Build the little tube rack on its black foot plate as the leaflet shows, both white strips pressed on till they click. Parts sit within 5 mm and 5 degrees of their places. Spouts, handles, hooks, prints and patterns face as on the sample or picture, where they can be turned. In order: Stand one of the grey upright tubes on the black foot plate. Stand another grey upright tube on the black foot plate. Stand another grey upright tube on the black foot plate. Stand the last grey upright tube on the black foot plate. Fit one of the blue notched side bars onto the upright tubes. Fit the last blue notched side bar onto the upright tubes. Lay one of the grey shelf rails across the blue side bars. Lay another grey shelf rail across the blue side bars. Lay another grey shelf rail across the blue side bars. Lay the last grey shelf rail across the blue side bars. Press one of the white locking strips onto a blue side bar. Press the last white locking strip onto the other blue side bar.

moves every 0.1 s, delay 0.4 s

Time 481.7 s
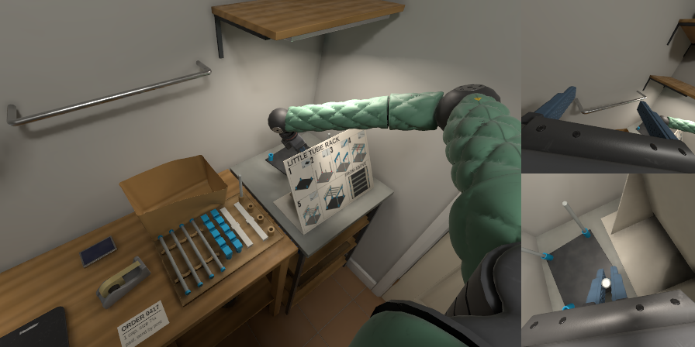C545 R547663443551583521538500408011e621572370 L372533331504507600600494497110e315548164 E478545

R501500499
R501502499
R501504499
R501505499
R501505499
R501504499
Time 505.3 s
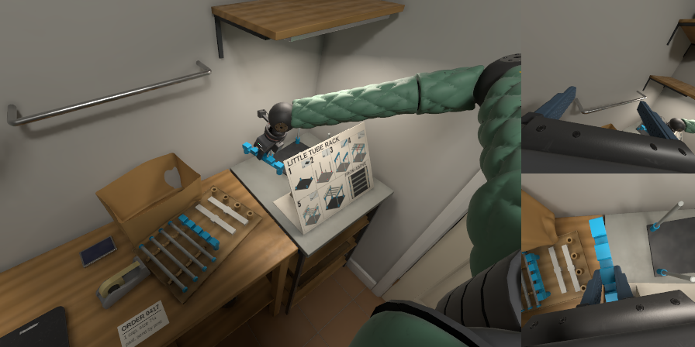C545 R504648422472592526569501572022e631554365 L372533331504507600600494497110e315548164 E478545

R538503543e499504501
R538504543501501500500e496505503
R537505543501502500500e492506506
R537505543
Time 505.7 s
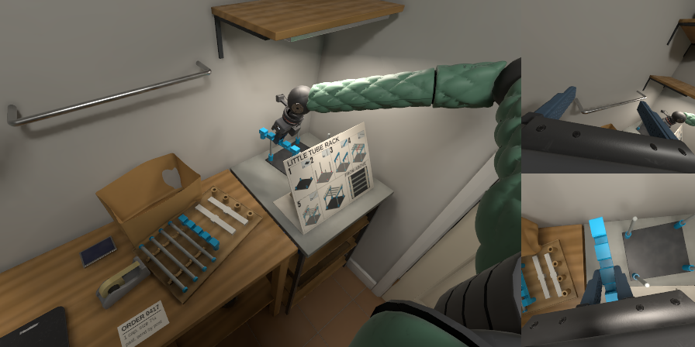C545 R520644440473592527572501570022e637552361 L372533331504507600600494497110e315548164 E478545

R536505542500501499500
R538505543
R535505540501501500500e485508510
R533505536501501500500
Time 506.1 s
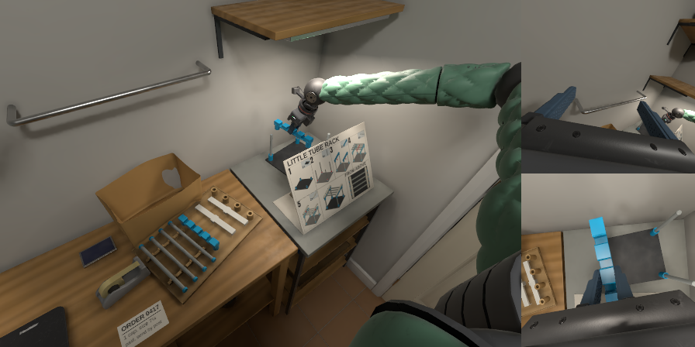C545 R536647459473592528573500569022e638554361 L372533331504507600600494497110e315548164 E478545

R525503527
R518502518
R509498509
R503498502
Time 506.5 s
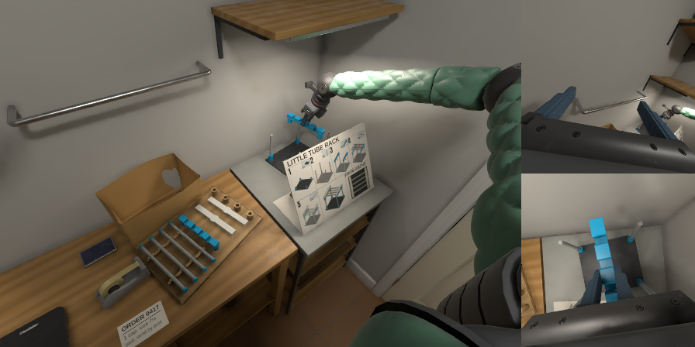C545 R551650477474592528573500568022e635557363 L372533331504507600600494497110e315548164 E478545

hold
hold
R500498499
R503499502
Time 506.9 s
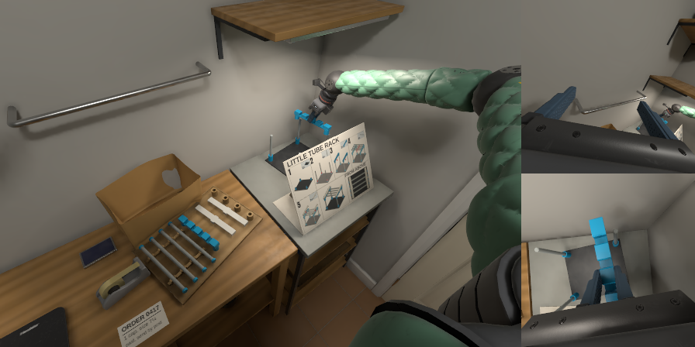C545 R559652486474592528574500568022e632560364 L372534331504507600600494497110e315548163 E478545

R507500507
R511502511500501500500
R512505512
R510508509
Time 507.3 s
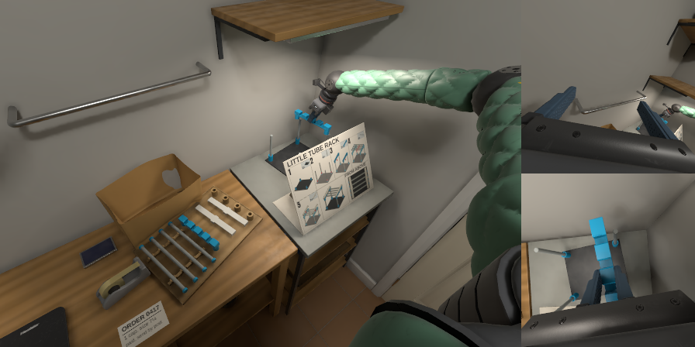C545 R559652486474592528574500568022e632560364 L372534331504507600600494497110e315548164 E478545

R505512503
R501514500e488508506
R500515499e487507507
R501515498
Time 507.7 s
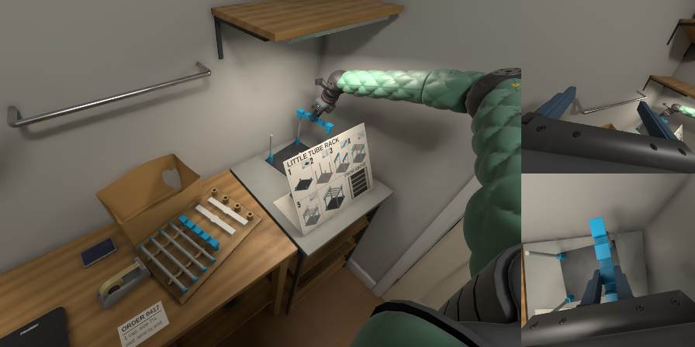C545 R563654490474592528574500567022e630562366 L372534331504507600600494497110e315548164 E478545

R501516499
R501513500
hold
hold
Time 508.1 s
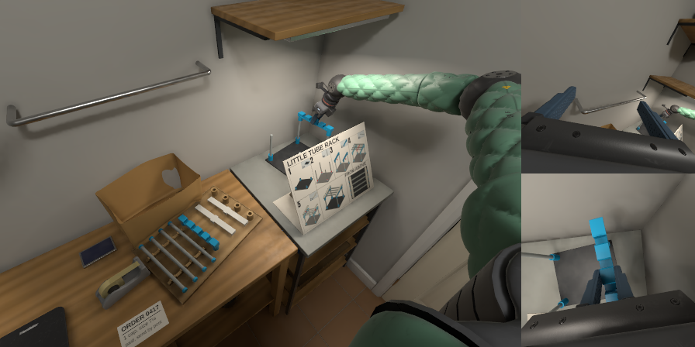C545 R564659492474592529574500567023e628564367 L372533331504507600600494497110e315548164 E478545

R501503498
R501499498500500500515
R501498498
hold
